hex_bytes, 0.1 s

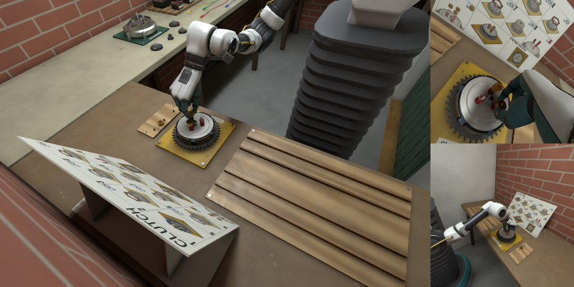R -103 472 532, 0 100 0, -59 0 -80, 3, tips 14 33 124, 17 60 124, 6 44 66, -10 40 59, -21 40 53. Base. Camera 558, -4 76 65, 100 6 0

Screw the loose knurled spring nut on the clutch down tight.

7FC802807809804A69FFF7F67CF81A7F482A8158008007F48018077F3800800800800800800
